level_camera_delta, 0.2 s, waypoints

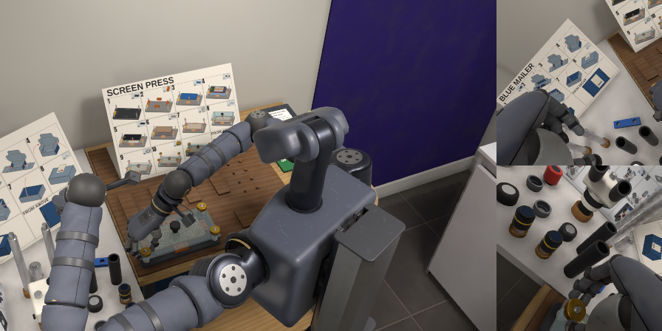R -183 1244 970, 0 100 1, -86 1 -51, 21, tips 12 28 124, 23 64 125, 6 64 125, -10 40 58, -21 40 52. L -286 990 846, 1 100 0, 54 0 -84, 14, tips 15 -27 124, 15 -67 125, 6 -43 74, -10 -40 66, -21 -39 60. Base. Camera 1311, 5 68 73, 100 -7 0

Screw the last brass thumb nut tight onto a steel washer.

R499500500500546501485t505510498i499495499m500496499r500501499l500500499 L500500500t500500500i500500500m500500499l501500500 B500500500
